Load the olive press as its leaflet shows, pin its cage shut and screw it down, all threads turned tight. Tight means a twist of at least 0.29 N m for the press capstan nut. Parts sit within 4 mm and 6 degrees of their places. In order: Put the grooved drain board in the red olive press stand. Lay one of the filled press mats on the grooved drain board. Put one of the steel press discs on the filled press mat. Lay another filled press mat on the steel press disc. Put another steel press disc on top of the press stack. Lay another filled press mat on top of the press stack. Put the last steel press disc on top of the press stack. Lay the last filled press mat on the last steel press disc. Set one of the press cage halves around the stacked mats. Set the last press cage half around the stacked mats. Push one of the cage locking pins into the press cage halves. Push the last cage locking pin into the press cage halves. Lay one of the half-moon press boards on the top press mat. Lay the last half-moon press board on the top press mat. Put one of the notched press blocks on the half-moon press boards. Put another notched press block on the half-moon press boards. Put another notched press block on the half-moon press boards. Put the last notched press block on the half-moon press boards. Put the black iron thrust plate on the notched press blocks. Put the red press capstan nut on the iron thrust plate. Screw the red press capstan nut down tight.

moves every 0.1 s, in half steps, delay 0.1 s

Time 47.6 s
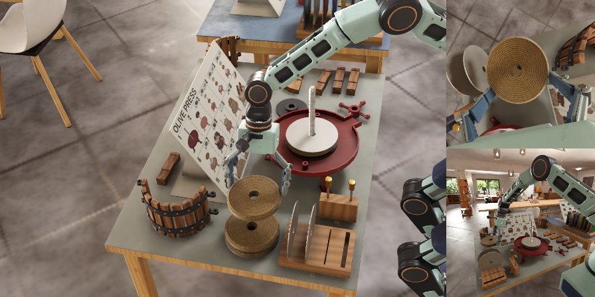C543 R497779503493596473403500526129e579669528

R541400564
R548406569
R551410574
R556414581
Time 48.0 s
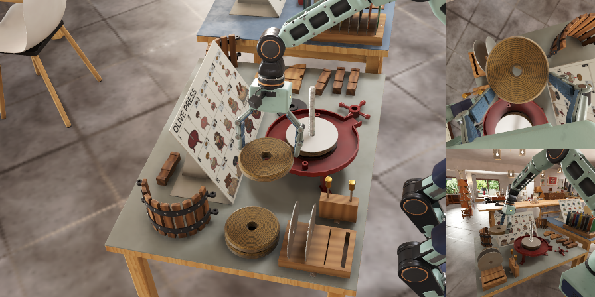C543 R506759518492596473403500526129e592655535

R557422582
R561430589
R563438592
R566448596e554472519
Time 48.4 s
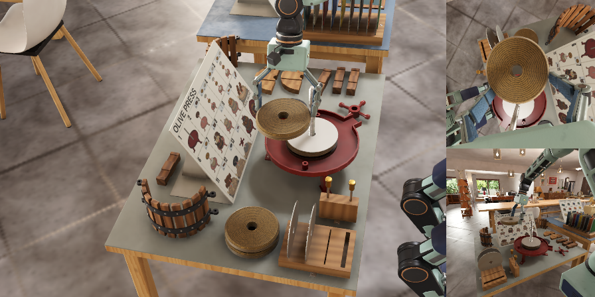C543 R519744536493596473403500526129e606646541

R567460597
R566476596
R562490591
R548506569
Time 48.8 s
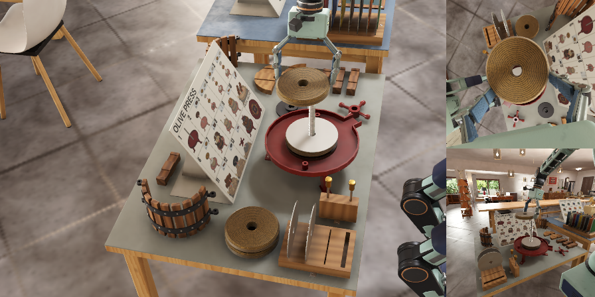C543 R533738557493596473403500526129e616642545

R528514541
R512512518
hold
hold
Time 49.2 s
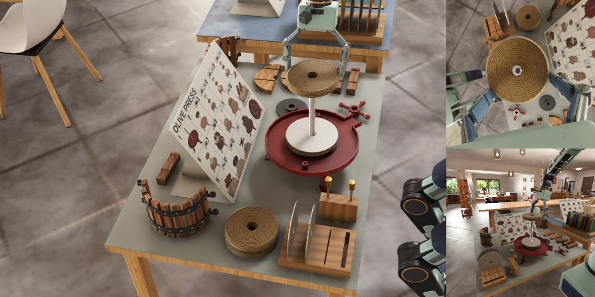C543 R537741562493596473403500526129e617642546

hold
hold
R500508500497502499500
R500520500
R501526502
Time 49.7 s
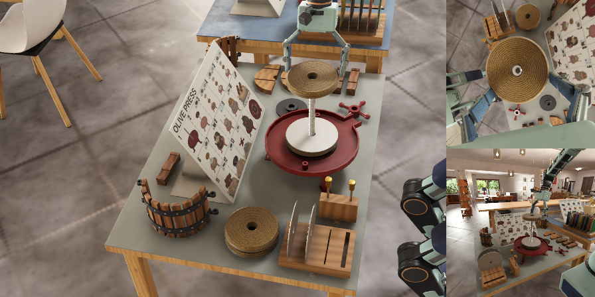C543 R537743562493596472404501526129e615642547

R501528502
R502530499
R500536500
R500554500
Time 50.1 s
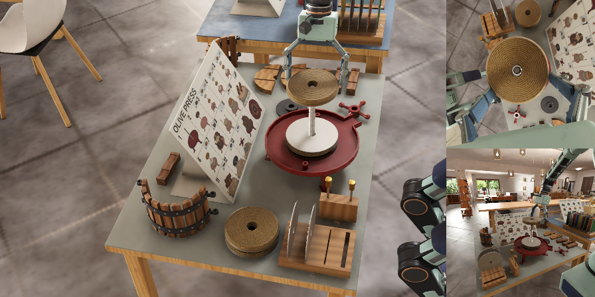C543 R537750562493596472404501527129e613643547

R500576500
R500592500
R500596500
R500596500e450528512
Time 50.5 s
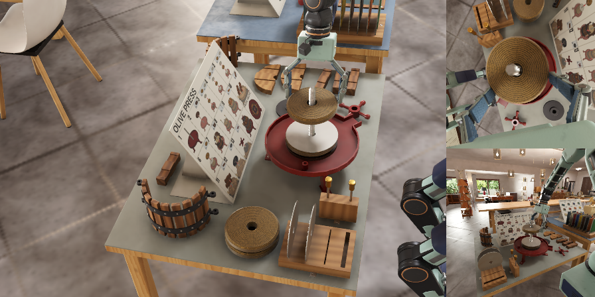C543 R537769562494596472404501527129e604648551

R500590500
R500570500
R501548502
R503528501
